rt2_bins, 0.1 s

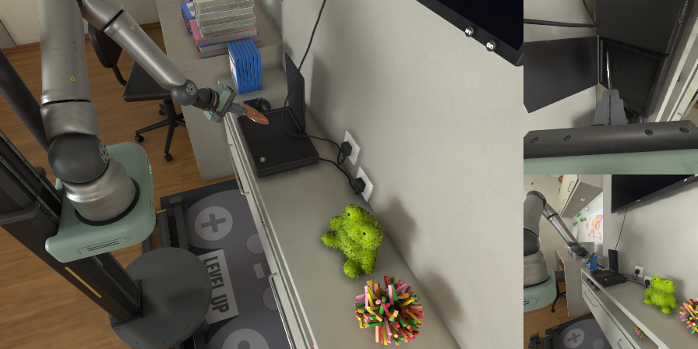R 465 263 162, 76 17 -63, -61 -15 -78, 0. Base. Camera 318 -598 854, 15 63 -76, 96 -27 -4

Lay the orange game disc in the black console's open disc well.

0 128 128 128 128 128 128 254 128 136 128
